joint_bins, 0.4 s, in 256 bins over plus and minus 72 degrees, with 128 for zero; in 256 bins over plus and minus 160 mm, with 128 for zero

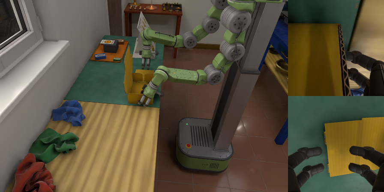R joints -7 12 23 68 56 -128 -36, 538 -101 35, -1 18 -98, -1 98 18, 48, tips 18 -32 131, 18 32 131, -18 32 131, -18 -32 131. L joints 13 -11 23 89 31 -88 -77, 532 277 9, 46 1 -89, -2 100 0, 5, tips 19 11 128, 18 -10 128, -18 -9 128, -18 12 129. Torso joints 745. Base. Camera 420 1299 877, 7 -78 -62, -99 -11 2

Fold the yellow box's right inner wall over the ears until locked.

128 133 120 122 120 142 117 96 128 128 128 128 128 128 128 128 128 128 128 128 128 128 128 128 128 128 128 0 128 128 128 128 128 128 128 128 128 128 128 128 128 128 128 128
